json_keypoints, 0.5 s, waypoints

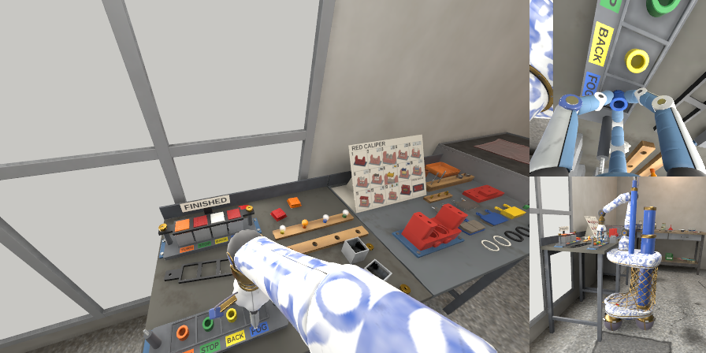R 246 158 903, 1 -2 -100, 100 6 1, 18, tips 0 -15 144, 14 10 145, -15 9 145. Base. Head -4 34. Camera 28 145 1464, 83 -5 -56, -6 -100 0
{"arm": {"points": [244.3, 161.0, 1022.9, 227.3, 157.0, 902.7, 264.8, 159.3, 903.1], "thumb": [0.0, -15.1, 143.7], "index": [14.2, 10.5, 144.6], "middle": [-15.4, 8.6, 145.5]}, "base": [0.0, 0.0, 0.000], "head": [-0.064, 0.596]}

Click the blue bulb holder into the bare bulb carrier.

{"arm": {"points": [244.0, 161.4, 1005.7, 216.8, 156.8, 885.4, 274.3, 160.4, 886.1], "thumb": [0.0, 18.8, 117.5], "index": [-26.7, -15.3, 102.8], "middle": [28.0, -16.2, 100.4]}}
